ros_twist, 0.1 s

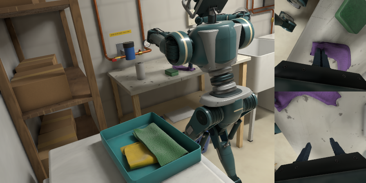R 479 -266 1002, 0 1 -100, 100 -10 0, 63. L 349 -74 916, 25 10 -96, 89 36 27, 3. Base. Camera -930 816 1390, 87 -31 -38, -38 -91 -14

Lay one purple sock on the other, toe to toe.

right_twist: {linear: {x: 0.000, y: 0.000, z: 0.000}, angular: {x: 0.00, y: 0.00, z: 0.00}}
right_gripper: {position: 0.063}
left_twist: {linear: {x: 0.000, y: 0.000, z: 0.000}, angular: {x: 0.00, y: 0.00, z: 0.00}}
left_gripper: {position: 0.000}
cmd_vel: {linear: {x: 0.000, y: 0.000}, angular: {z: 0.00}}
